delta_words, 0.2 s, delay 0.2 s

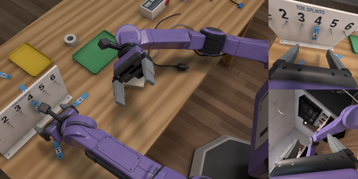R -3 571 359, 9 -18 -98, -72 67 -18, 94. L -267 771 376, -60 63 49, 63 1 77, 94. Base. Camera 1669, 0 85 53, 100 0 0

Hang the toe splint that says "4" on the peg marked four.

R right 0 L right 24 up 27 near 18 tipaway 0 B500500500
